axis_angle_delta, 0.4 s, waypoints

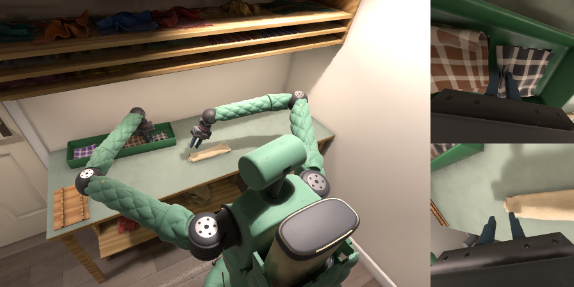R 669 43 100, 1 47 -88, -1 -88 -47, 29. L 912 247 28, -2 -21 -98, -9 -97 21, 15. Base. Camera -263 420 1045, 64 -36 -68, -45 -89 4

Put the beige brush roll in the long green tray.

right position: 0.0 0.0 0.0
left position: 0.1 0.0 0.3; rotation: 0.99 -0.14 0.00 1.0; gripper: 2.1
base: 0.0 0.0 0.0
